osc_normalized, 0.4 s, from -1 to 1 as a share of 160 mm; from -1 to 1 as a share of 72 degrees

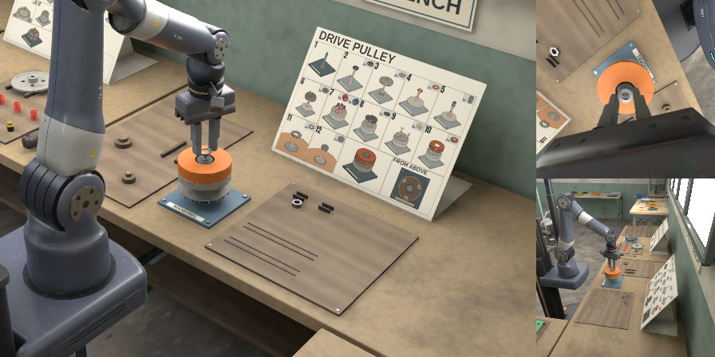R 414 -11 130, -1 0 -100, -96 30 0, 27. Base. Camera -681 -969 1000, 68 49 -54, 61 -79 5

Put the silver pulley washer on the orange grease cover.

[0.000, 0.002, -0.062, 0.007, -0.004, 0.000, 0.62, 0.000, 0.000, 0.000]
